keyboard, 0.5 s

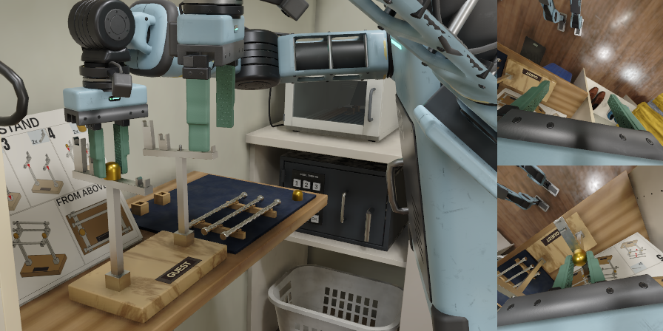R -203 234 793, 1 100 -1, -74 0 -67, 25. L -37 128 597, 0 100 0, -17 0 -98, 110. Base. Camera 462, 0 28 96, 100 -2 0

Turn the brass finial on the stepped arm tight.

R> q5 z15
